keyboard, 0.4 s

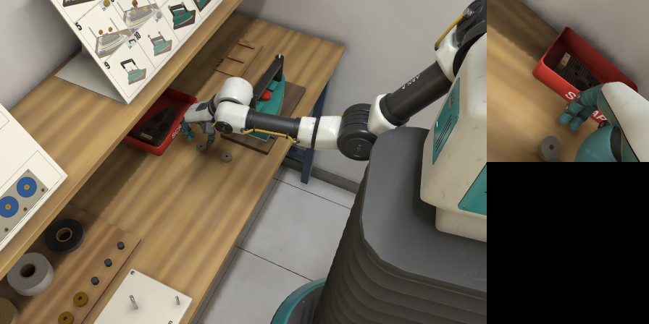R -112 988 843, 0 100 0, -90 0 44, 42, tips 15 18 124, 24 75 126, 7 76 126, -10 40 66, -21 39 59. Base. Camera 1035, 1 79 61, 100 -1 0

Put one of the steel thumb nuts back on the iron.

> f4 x1
